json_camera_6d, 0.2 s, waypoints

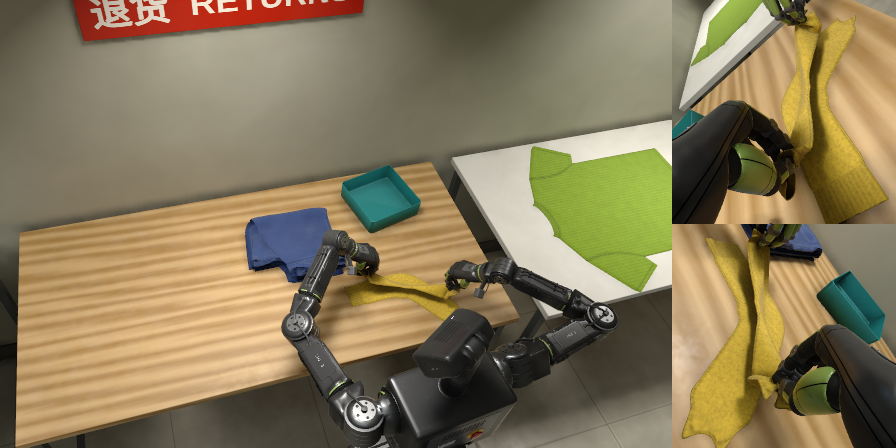R 381 209 1941, -12 61 78, -78 -54 31, 0, tips 14 52 120, 20 56 125, 3 56 125, -12 51 122, -28 53 110. L 98 161 1954, -3 63 78, -95 23 -22, 0, tips 17 -46 121, 21 -59 125, 4 -55 123, -12 -53 121, -28 -55 110. Base. Camera 1673, 8 -64 -77
{"right": {"position": [0.381, 0.209, 1.941], "rotation": [-0.614, 0.575, -0.540, -0.781, -0.545, 0.307], "gripper": 0.000, "thumb": [0.014, 0.052, 0.120], "index": [0.020, 0.056, 0.125], "middle": [0.003, 0.056, 0.125], "ring": [-0.012, 0.051, 0.122], "little": [-0.028, 0.053, 0.110]}, "left": {"position": [0.098, 0.161, 1.954], "rotation": [0.311, 0.746, -0.589, -0.950, 0.225, -0.216], "gripper": 0.000, "thumb": [0.017, -0.046, 0.121], "index": [0.021, -0.059, 0.125], "middle": [0.004, -0.055, 0.123], "ring": [-0.012, -0.053, 0.121], "little": [-0.028, -0.055, 0.110]}, "base": [0.000, 0.000, 0.000]}

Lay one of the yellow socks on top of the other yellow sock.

{"right": {"position": [0.382, 0.210, 1.938], "rotation": [-0.614, 0.577, -0.539, -0.780, -0.546, 0.305], "gripper": 0.000, "thumb": [0.018, 0.069, 0.110], "index": [0.020, 0.041, 0.118], "middle": [0.004, 0.049, 0.122], "ring": [-0.012, 0.052, 0.122], "little": [-0.028, 0.053, 0.110]}, "left": {"position": [0.099, 0.162, 1.950], "rotation": [0.310, 0.748, -0.586, -0.950, 0.225, -0.216], "gripper": 0.001, "thumb": [0.019, -0.068, 0.109], "index": [0.020, -0.041, 0.118], "middle": [0.005, -0.051, 0.122], "ring": [-0.012, -0.053, 0.121], "little": [-0.028, -0.055, 0.110]}, "base": [0.000, 0.000, 0.000]}
